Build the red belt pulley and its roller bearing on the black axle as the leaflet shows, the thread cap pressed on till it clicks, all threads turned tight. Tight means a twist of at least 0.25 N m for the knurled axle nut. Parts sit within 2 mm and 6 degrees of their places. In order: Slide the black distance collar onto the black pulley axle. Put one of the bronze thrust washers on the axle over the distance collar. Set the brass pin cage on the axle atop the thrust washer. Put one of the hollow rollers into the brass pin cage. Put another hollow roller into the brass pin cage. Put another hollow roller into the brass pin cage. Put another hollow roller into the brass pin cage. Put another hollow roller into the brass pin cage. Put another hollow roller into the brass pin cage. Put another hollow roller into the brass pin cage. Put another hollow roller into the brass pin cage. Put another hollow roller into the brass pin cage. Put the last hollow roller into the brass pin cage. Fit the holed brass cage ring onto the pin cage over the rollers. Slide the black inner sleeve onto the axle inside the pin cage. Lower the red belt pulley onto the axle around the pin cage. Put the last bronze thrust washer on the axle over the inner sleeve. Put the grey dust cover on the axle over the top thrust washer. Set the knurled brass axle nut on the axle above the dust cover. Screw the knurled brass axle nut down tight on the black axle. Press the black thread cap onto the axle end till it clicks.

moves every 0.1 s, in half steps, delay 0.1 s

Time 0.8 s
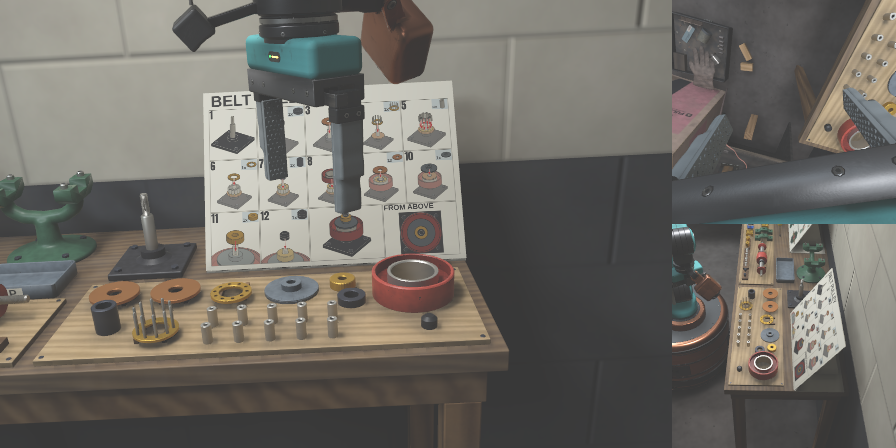C521 R497542378499600500447500585110

R507564599499548498500
R507564599500548500460
R510564600500548500460
R510562600502548499460
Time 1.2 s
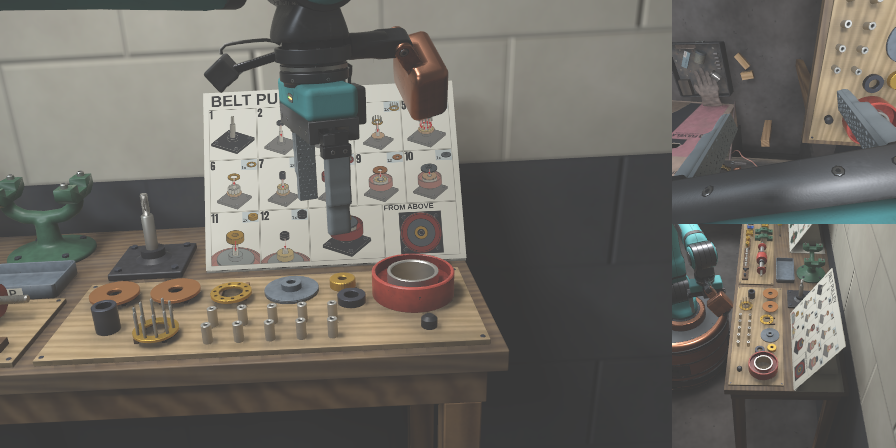C521 R499553394500600499473501596089

R508560601502546499472
R508558601502546499500
R508558601502548499500
R509558603502548499500
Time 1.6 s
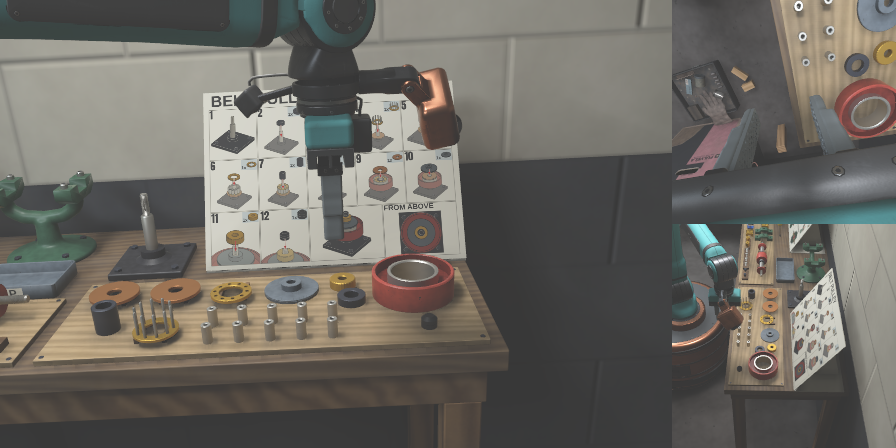C521 R501563410500600500499500600050

R510558605500548500500
R510556605500548500500
R509564603500546500500
R508574597502544499500
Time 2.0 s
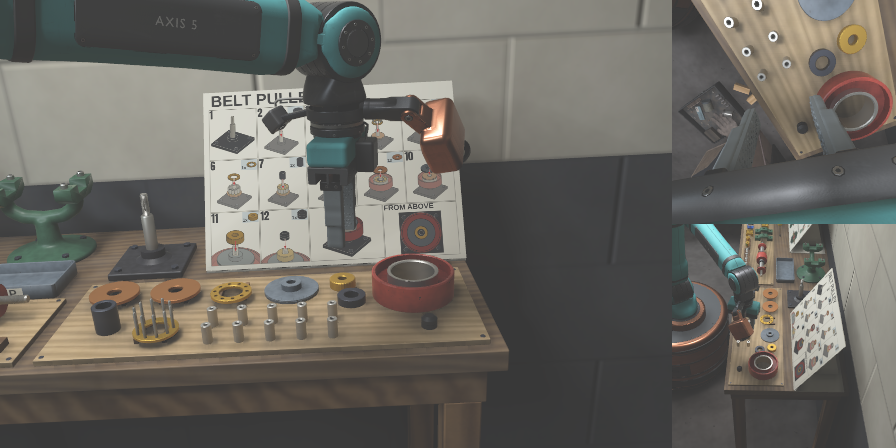C521 R503573427500600499526501596050

R505580578502536499500
R503576550502524499500
R499556525
hold
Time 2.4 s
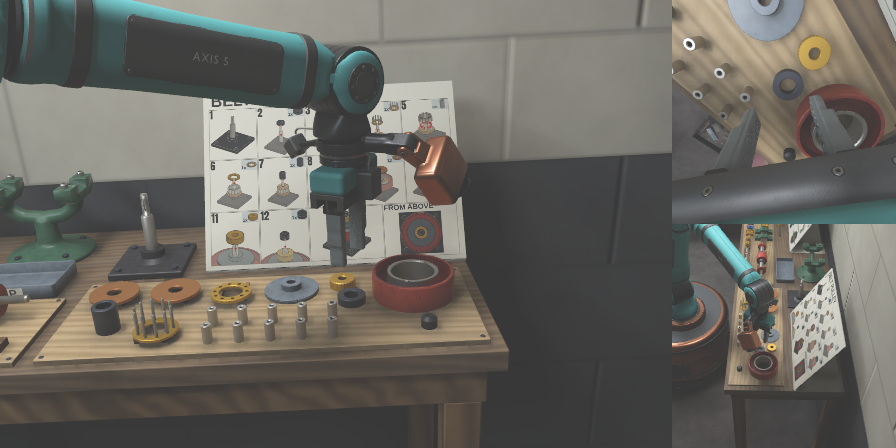C521 R504586439500600500544500590050

hold
R498500501
hold
hold
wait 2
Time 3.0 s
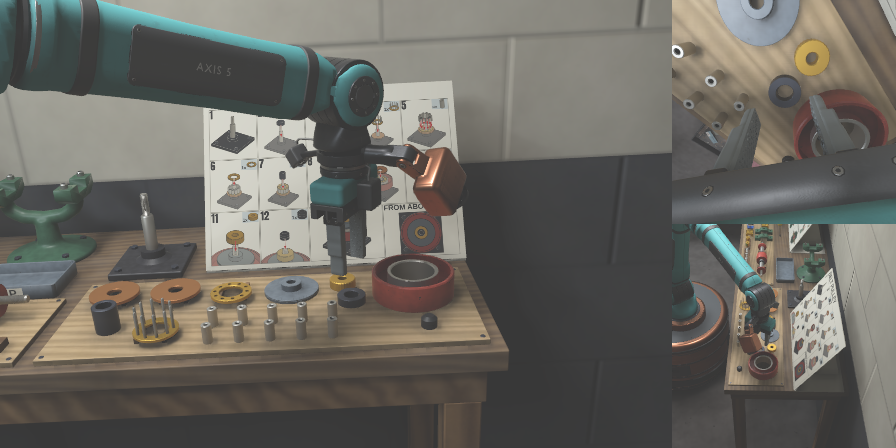C521 R504588440500600500545500589050

R497496499
hold
hold
R497496499
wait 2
R499514498500502500500
R500534500
R502552499
R500556500
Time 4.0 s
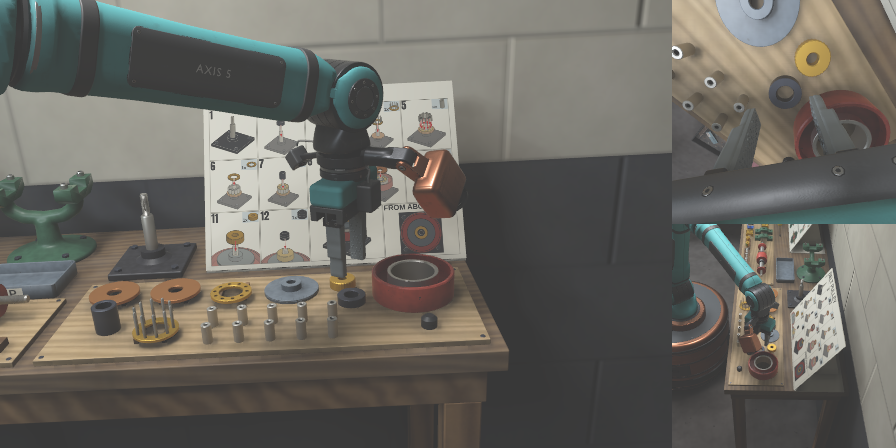C521 R504591440500600500546500589050

R500550500
R497540499
R499524498
hold
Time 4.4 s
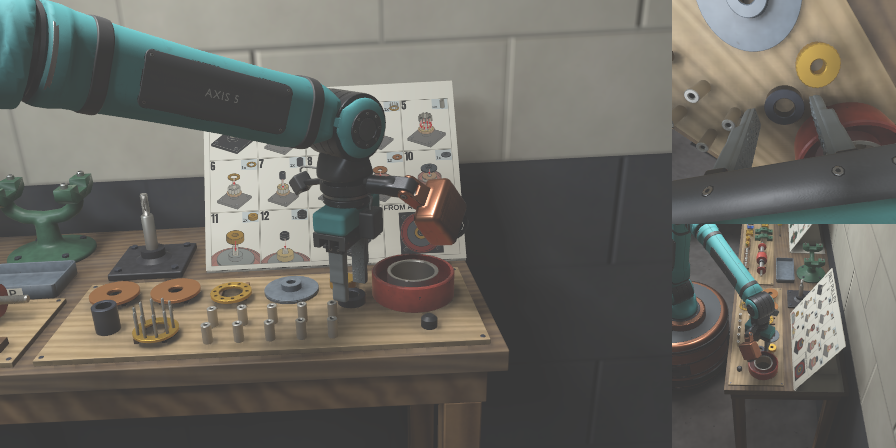C521 R505599440500600500546500589050

hold
R497498499
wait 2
R497498499500500500460
R497498499500500500460
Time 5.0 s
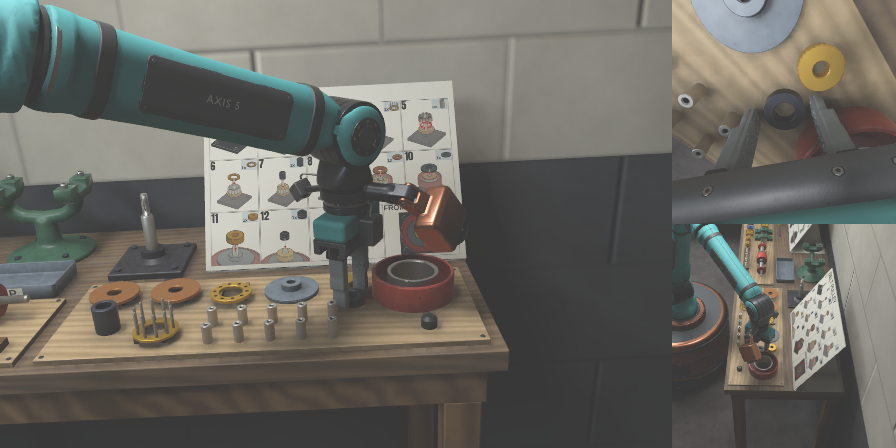C521 R504601440500600500546500589050

R500498500500500500460
R500498500500500500490
R500484500500500500490
R497460499500500500490
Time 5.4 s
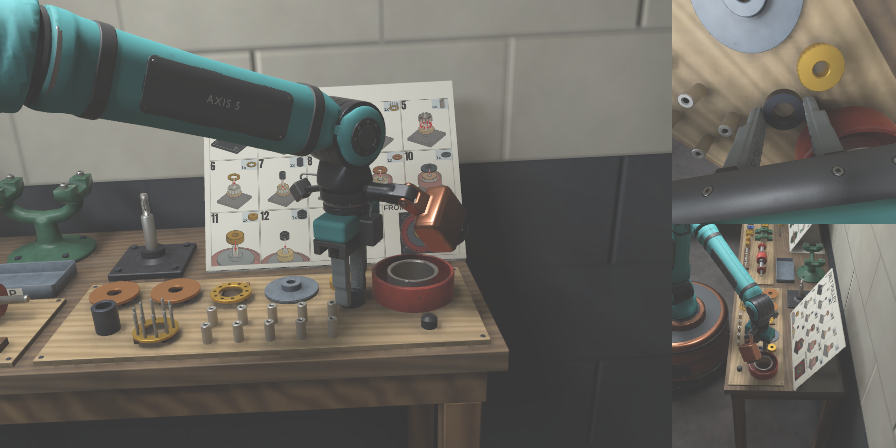C521 R505601440500600500546500589038

R496432500
R490412503
R471410514499502498500
R441422530500506500500
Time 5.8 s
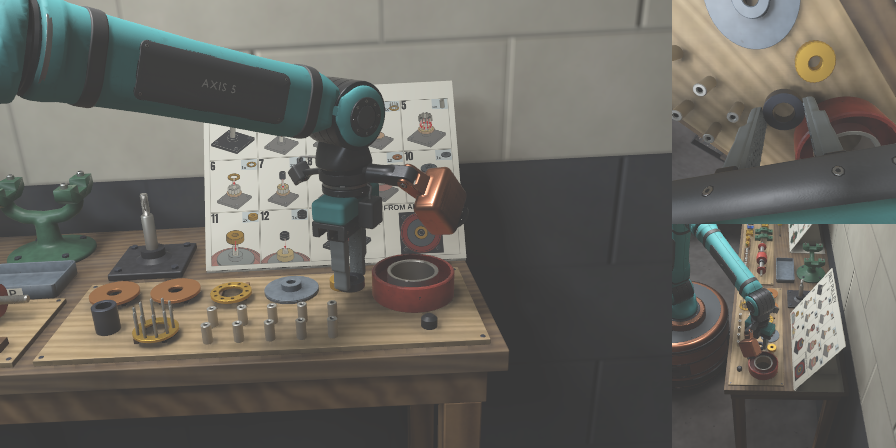C521 R504591440500600500546500589038

R411438545500510500500
R389452556500512500500
R380460560500512500500
R377466562500512500500
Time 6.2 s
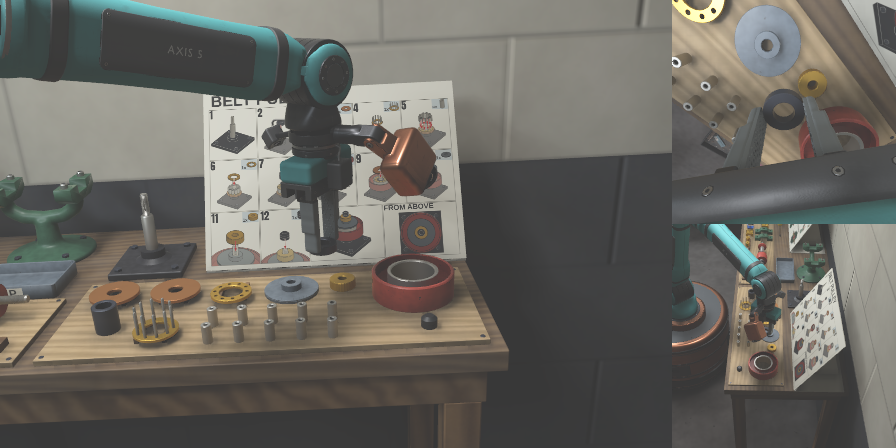C521 R493582446500600500550500587038

R375466563501512502500
R375466563501512502500
R376466565501512502500
R376466565501512502500
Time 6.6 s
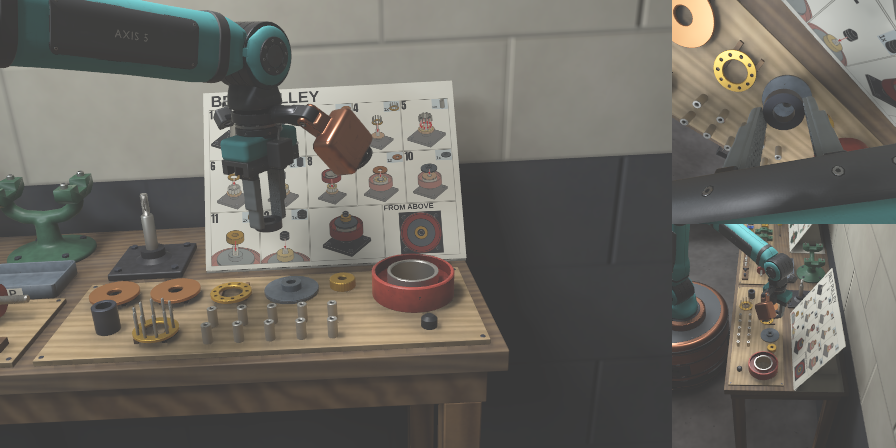C521 R471576458501600500556500583038

R376466565501512502500
R375466563501512502500
R375468563500512500500
R375470563500512500500
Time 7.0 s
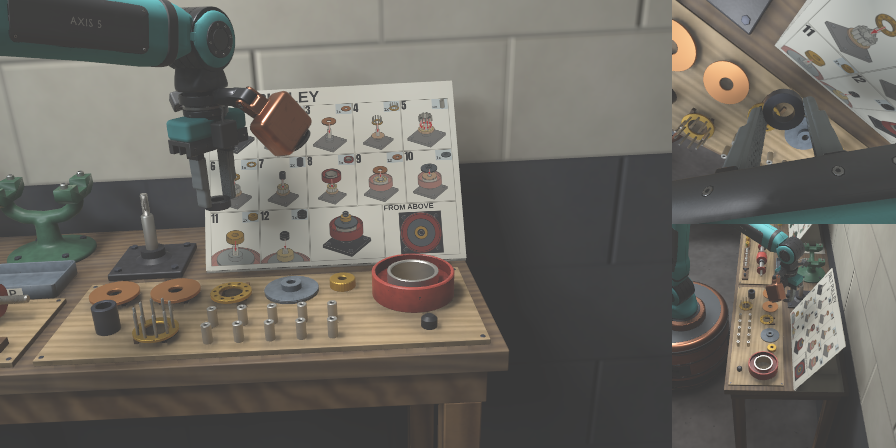C521 R451571469500600500562500579038

R375478563501512502500
R375486563501512502500
R389498556501510502500
R414510543501508502500
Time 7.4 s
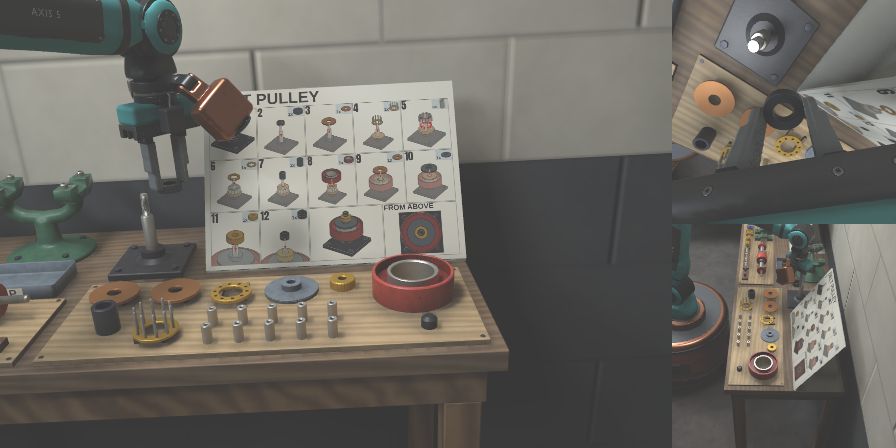C521 R433568478501600500567500575038

R446514527501506502500
R473512513
hold
hold
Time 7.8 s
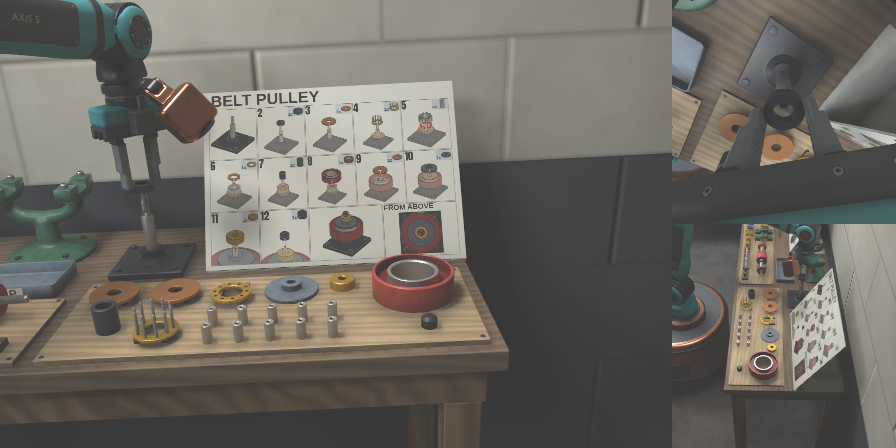C521 R422570484500600500570500572038

hold
R501496497
hold
R503496496
R503496496
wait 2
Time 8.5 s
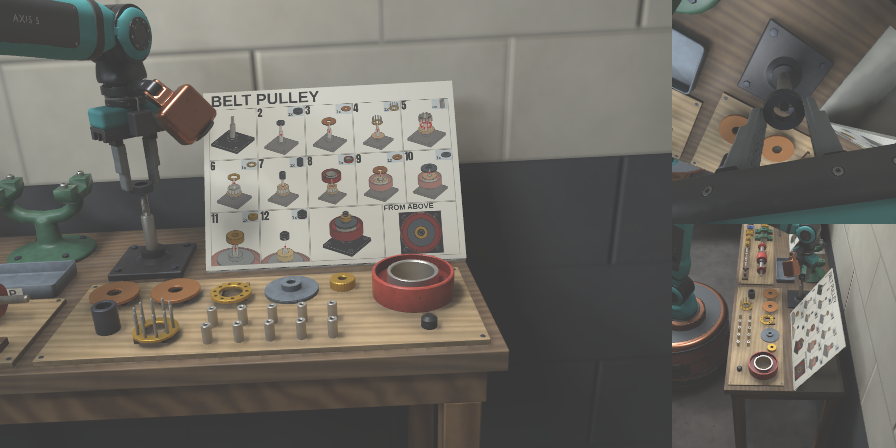C521 R422570485500600500570500572038

hold
R502518495
R502540495
R502554495
R502552495
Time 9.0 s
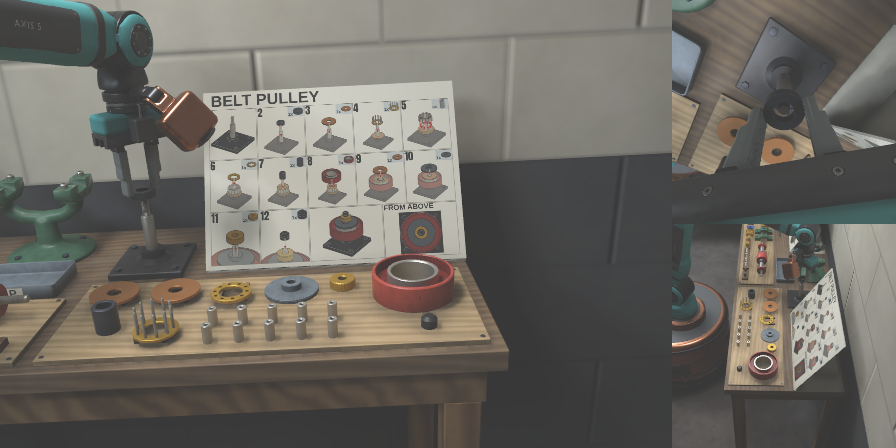C521 R422575484500600500570500572038

R500538496
R500532496
R501532497
R501540497
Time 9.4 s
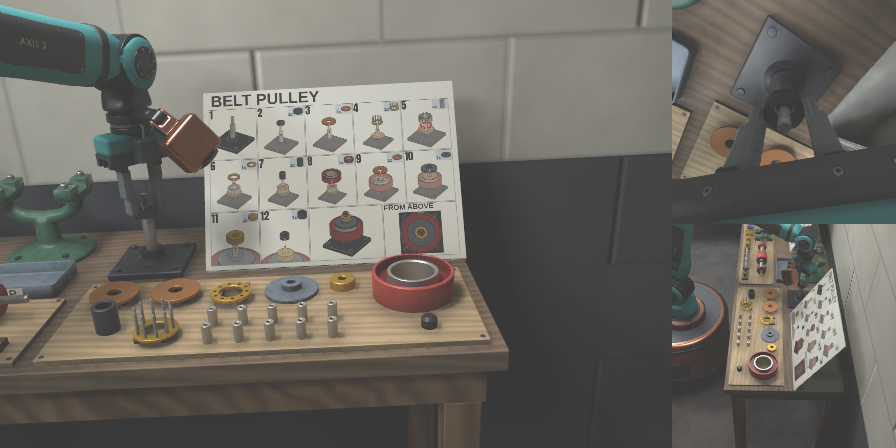C521 R422581484500600500570500572038

R501546497
R499548498
R499546498
R499542498
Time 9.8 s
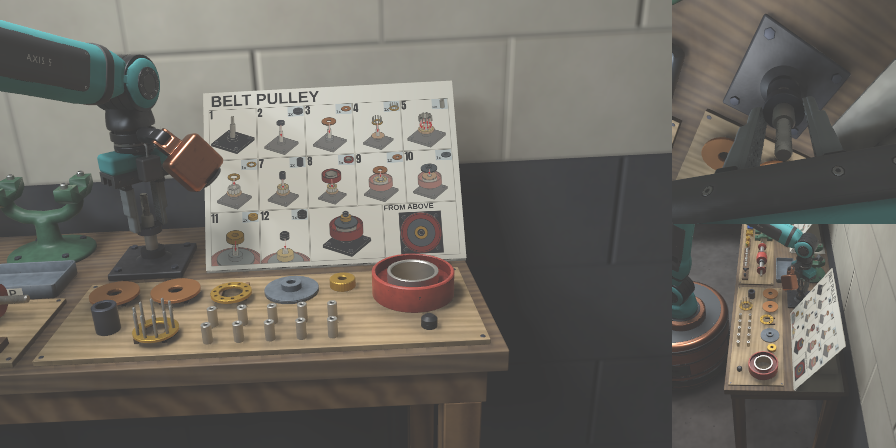C521 R422589484500600500570500572038

R501528497
hold
hold
hold
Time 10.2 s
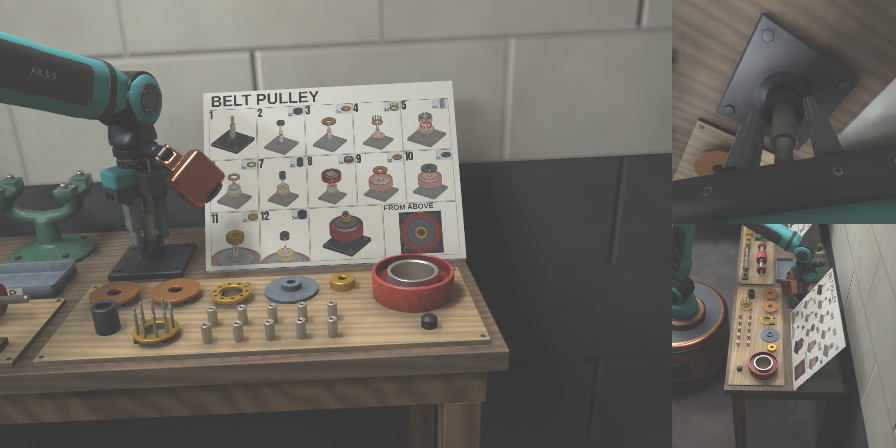C521 R422594484500600500570500572038

hold
R499498498500500500512
hold
hold
hold
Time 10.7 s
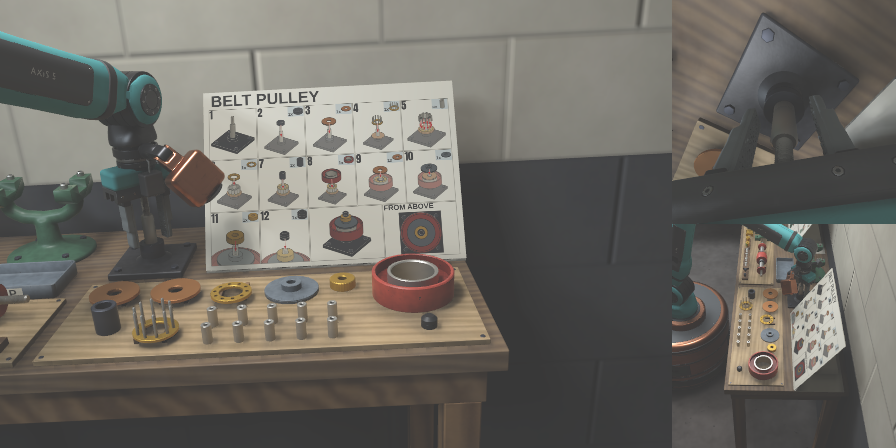C521 R422594484500600500570500572050

R501484497
R501460497
R501432497
R501414497
R501404497
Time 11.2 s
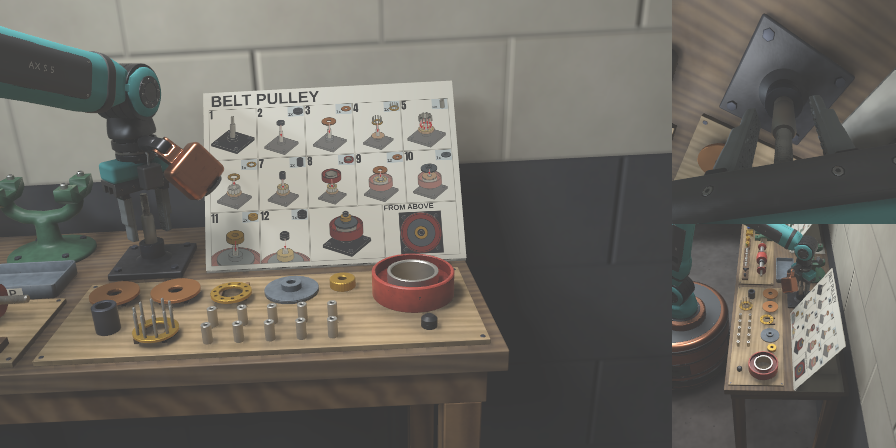C521 R422590484500600500570500572050

R501400497
R499406485
R495420462
R492446430
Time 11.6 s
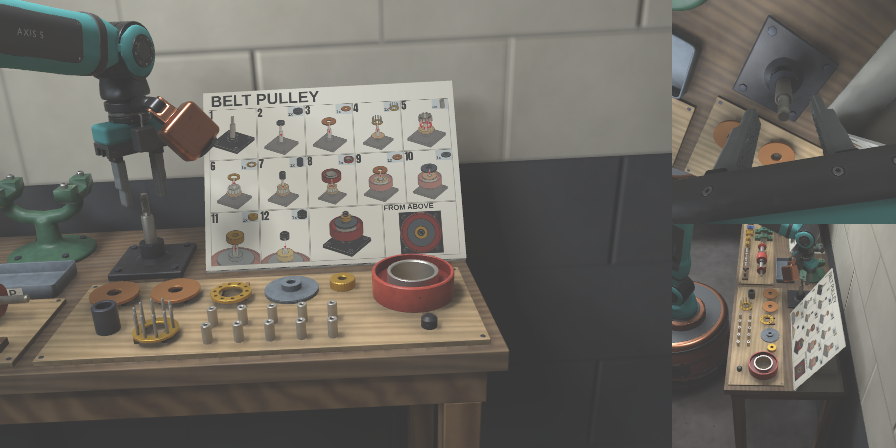C521 R422574484500600500570500572050

R487474399
R486508379500500500536
R485540376
R486566386
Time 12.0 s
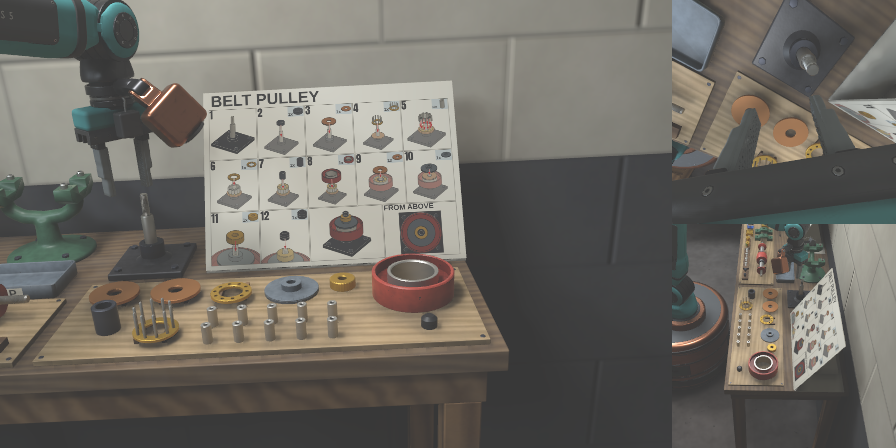C521 R420569468500600500570500572063

R487584399
R490594418
R494596438
R495588462
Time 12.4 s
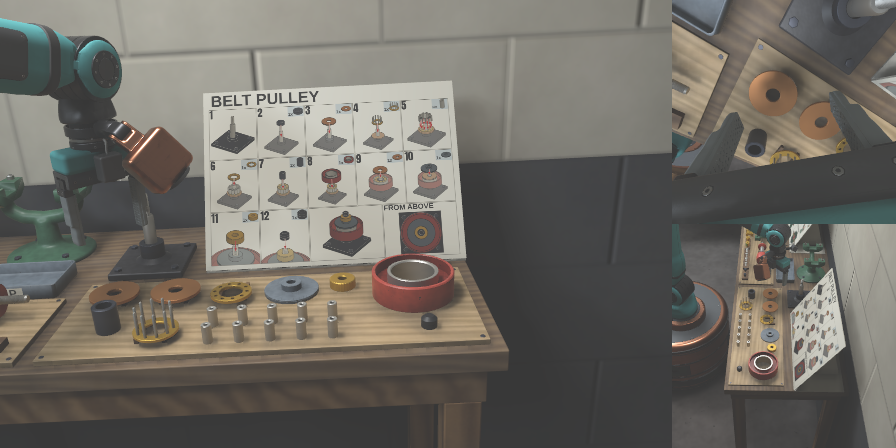C521 R418583452500600500570500572086

R496578479
R497556490
R498532496
R499512498
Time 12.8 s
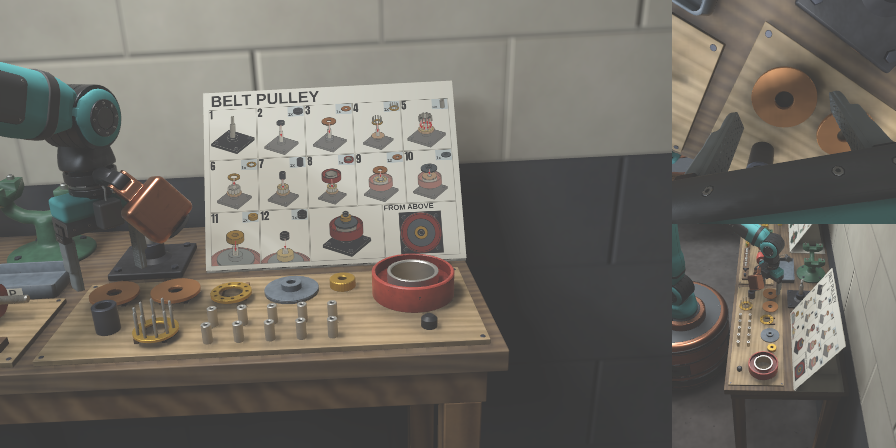C521 R418595449500600500570500572086

hold
hold
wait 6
R500506500500498500500
R500516500
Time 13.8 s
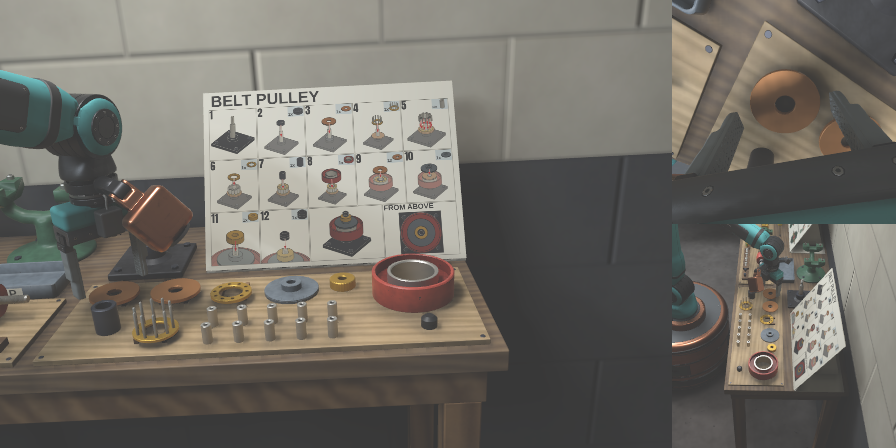C521 R418597449500600500570500572086

R500522500
R502522499
hold
hold
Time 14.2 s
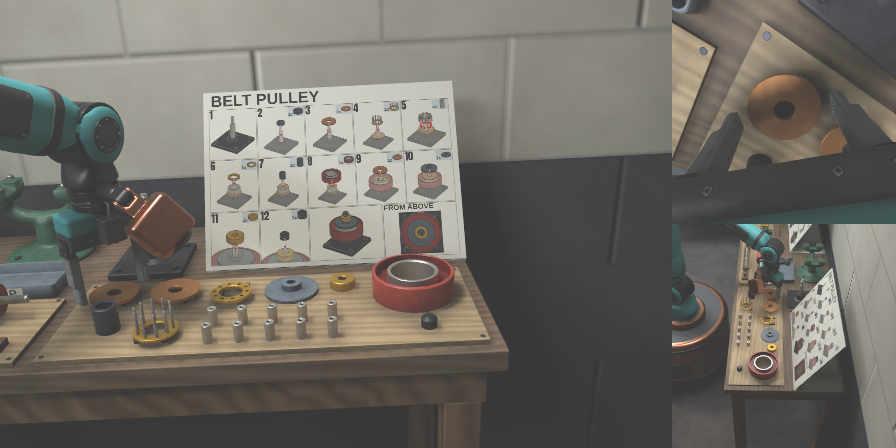C521 R418600449500600499569500572086

R499500498
hold
hold
R499496498500500500460
R499496498500500500460
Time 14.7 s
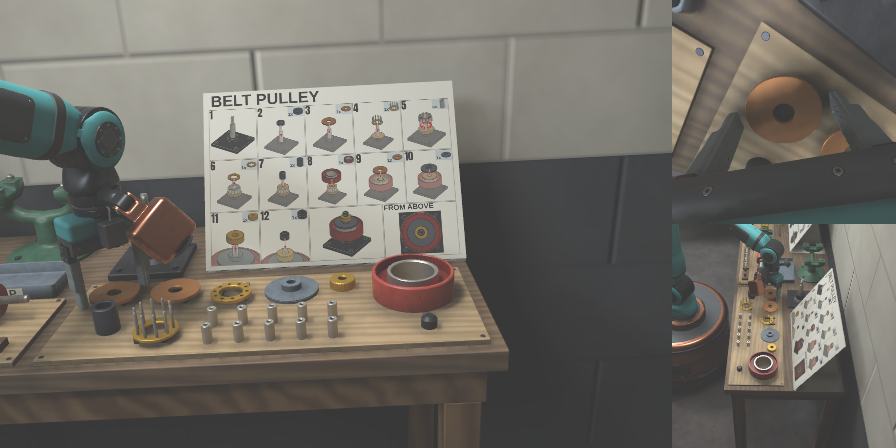C521 R418601449500600499569500572076

R499496498500500500460
R499498498502500499490
R499484498502500499490
R499460498500500500490
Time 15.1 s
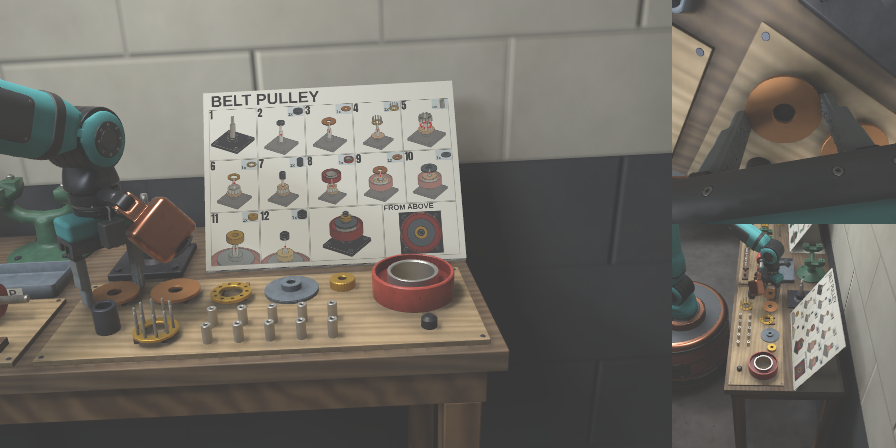C521 R418601449500600500569500572069

R500434500500500500500
R500414504
R502402517
R504394534
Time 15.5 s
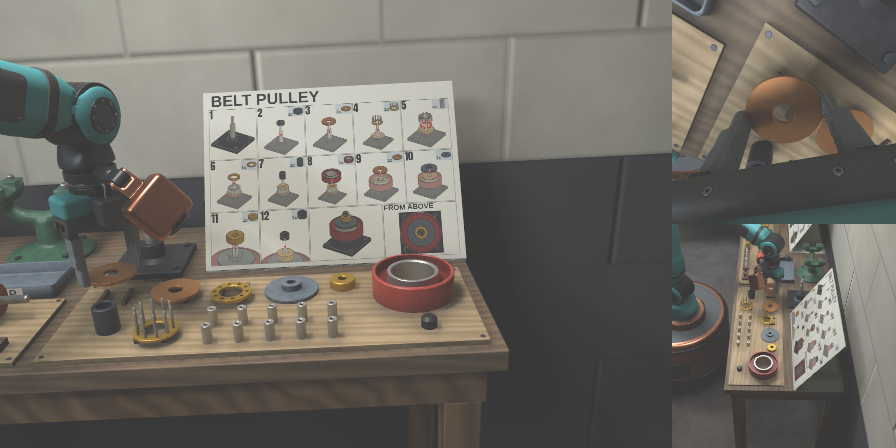C521 R418591450500600500569500572069

R506390553500502500500
R508392570
R511406589
R514432607
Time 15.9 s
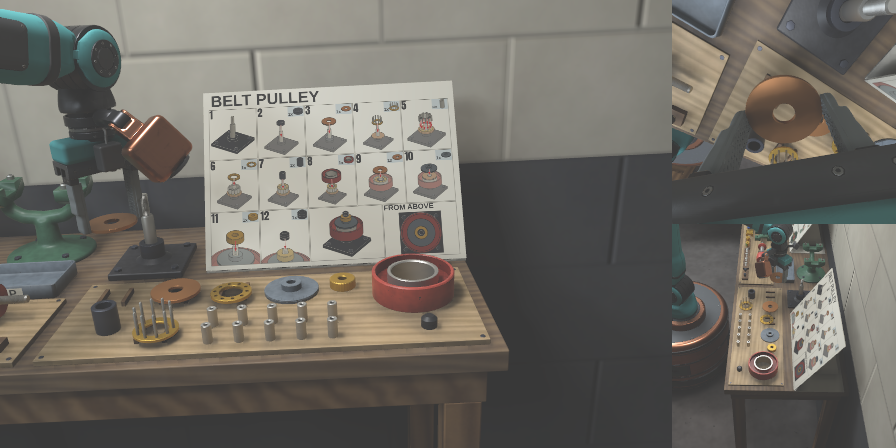C521 R419572460501600499570500572069

R514462618501502502500
R514486621
R510508600
R507526568
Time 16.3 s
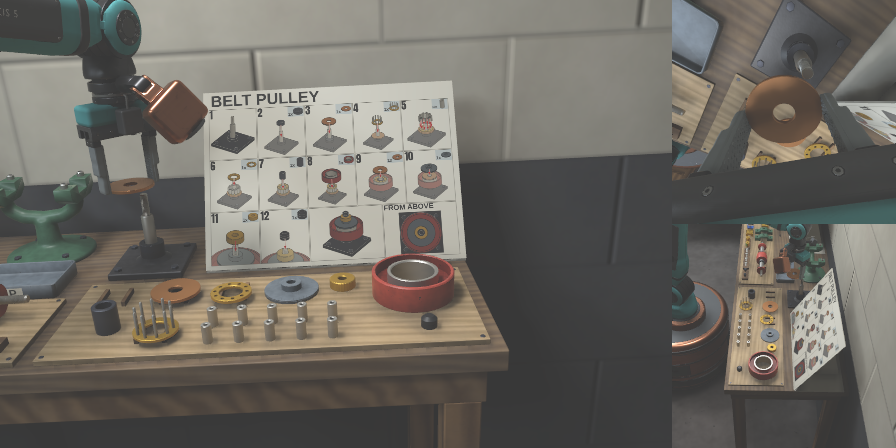C521 R421568477500600499570501571069

R505542536
R502552513
R501554502
R499554498
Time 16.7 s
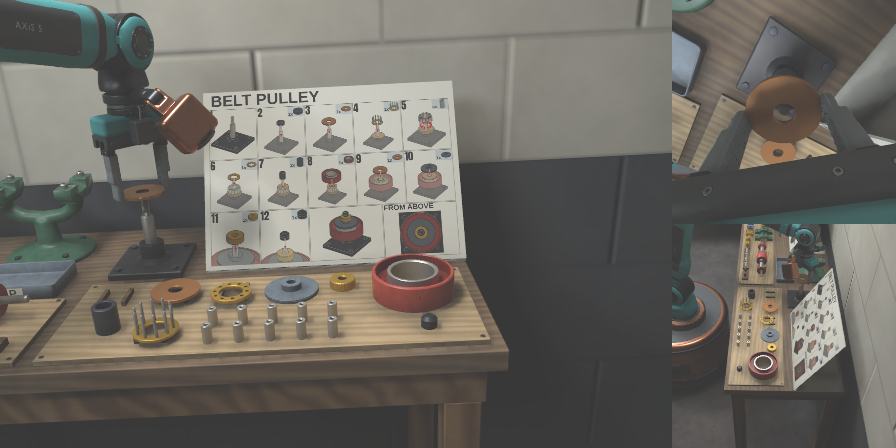C521 R422575484500600500570500571069

R499542498
hold
hold
hold
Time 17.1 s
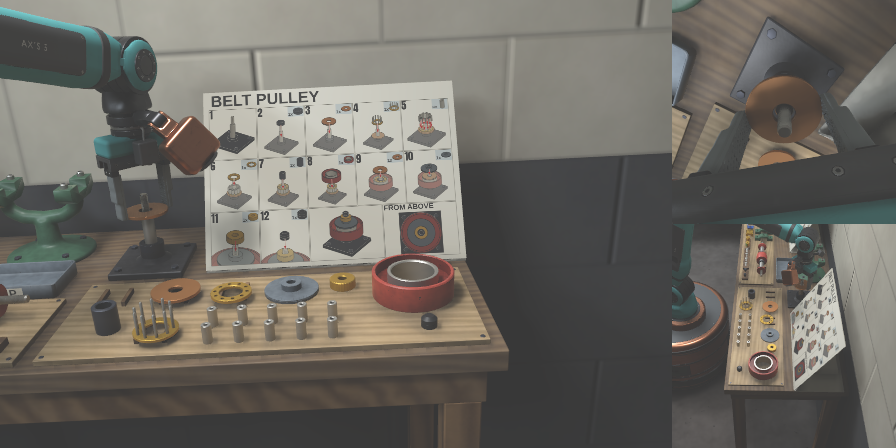C521 R422582484500600500570500571069

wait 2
R501498497
R501504497
R501512497
R501522497
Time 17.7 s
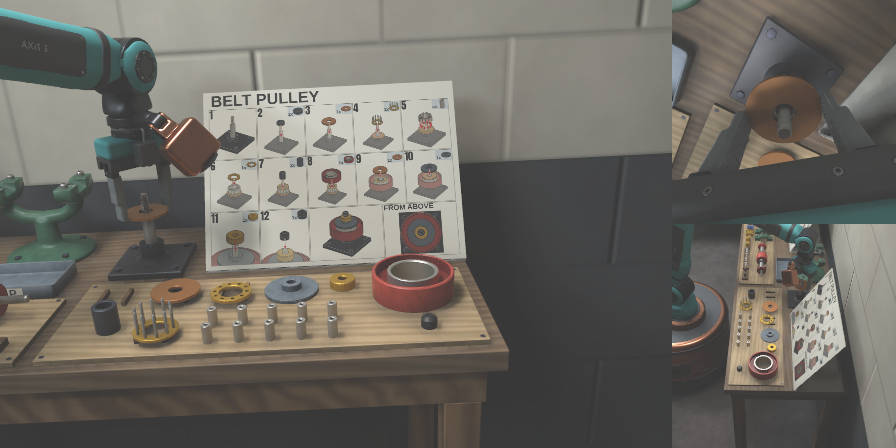C521 R422582484500600500570500571069

R501530497
R499538498
R499540498
R499540498
